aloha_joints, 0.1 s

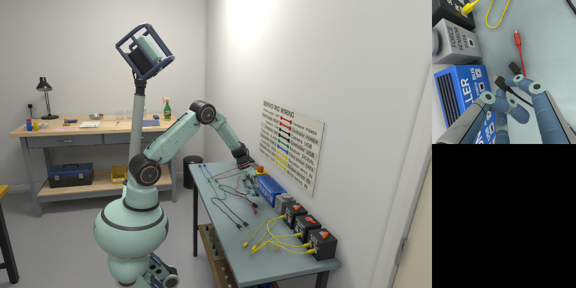R joints -19 37 96 -51 42 -73, 555 72 68, 29 -41 -87, -58 64 -50, 21, tips 0 28 101, 14 2 145, -13 1 145. Torso joints 266. Base. Camera -16 -1162 795, 25 92 -32, 97 -25 3
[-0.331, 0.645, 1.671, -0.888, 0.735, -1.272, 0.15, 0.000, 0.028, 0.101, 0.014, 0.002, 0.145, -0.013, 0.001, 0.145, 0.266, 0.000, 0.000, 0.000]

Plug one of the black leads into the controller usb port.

[-0.344, 0.614, 1.703, -0.870, 0.670, -1.399, 0.05, 0.000, 0.028, 0.101, -0.002, 0.001, 0.137, 0.004, 0.000, 0.137, 0.266, 0.000, 0.000, 0.000]
